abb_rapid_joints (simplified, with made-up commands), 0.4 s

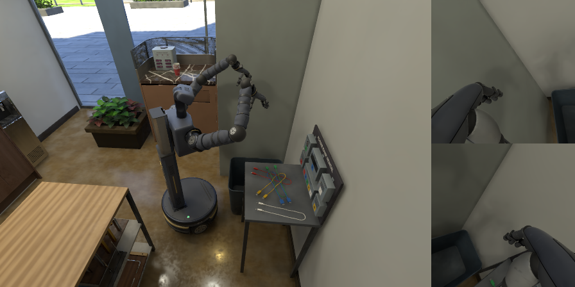R joints 136 49 -89 90 -84 98 -138, 499 -253 424, 0 0 -100, 100 0 0, 96, tips 15 -12 123, 21 106 124, 4 106 125, -13 107 122, -28 104 102. L joints 127 14 -80 55 84 -98 41, 605 84 449, 0 0 -100, -100 0 0, 96, tips 15 12 123, 21 -106 124, 4 -106 125, -13 -107 122, -28 -104 102. Torso joints 568. Base. Camera -274 -1276 1142, 32 71 -63, 90 -43 -3
T_ROB_R: MoveAbsJ [136.4,48.6,-88.8,90.3,-83.7,98.2,-137.7], v10, fine, tool0;
T_ROB_R: g_MoveTo 96.0;
T_ROB_R: Set_thumb [14.9,-12.0,123.1];
T_ROB_R: Set_index [21.1,105.6,124.2];
T_ROB_R: Set_middle [3.9,106.3,125.3];
T_ROB_R: Set_ring [-12.5,106.7,121.6];
T_ROB_R: Set_little [-28.1,104.4,102.2];
T_ROB_L: MoveAbsJ [126.6,14.0,-80.1,55.5,84.1,-97.9,41.1], v10, fine, tool0;
T_ROB_L: g_MoveTo 96.0;
T_ROB_L: Set_thumb [15.0,12.0,123.1];
T_ROB_L: Set_index [21.1,-105.6,124.2];
T_ROB_L: Set_middle [4.0,-106.2,125.3];
T_ROB_L: Set_ring [-12.5,-106.9,121.5];
T_ROB_L: Set_little [-28.1,-104.4,102.2];
Set_torso [567.8];
Set_base [0.0,0.0,0.0];

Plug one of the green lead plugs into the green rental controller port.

T_ROB_R: g_MoveTo 70.9;
T_ROB_R: Set_index [15.6,105.6,124.2];
T_ROB_R: Set_middle [5.8,43.3,78.1];
T_ROB_R: Set_ring [-10.5,39.3,74.7];
T_ROB_R: Set_little [-20.9,37.6,81.3];
